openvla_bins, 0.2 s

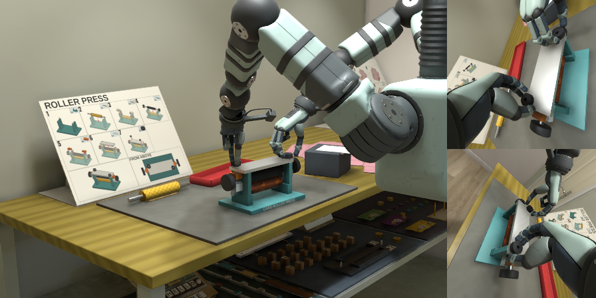R 170 10 1617, 2 98 21, -95 9 -30, 28, tips 11 20 104, 20 59 105, 5 61 105, -8 36 47. L 32 27 1546, 2 98 20, 11 20 -97, 29, tips 12 -19 104, 20 -61 106, 5 -60 105, -9 -36 47. Base. Camera 493, -2 -98 -22

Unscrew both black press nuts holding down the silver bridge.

128 128 128 130 209 147 94 128 128 128 128 129 128 128 128 128 128 127 132 128 128 128 130 208 144 94 128 128 128 128 128 128 128 128 128 128 129 131 128 128 128
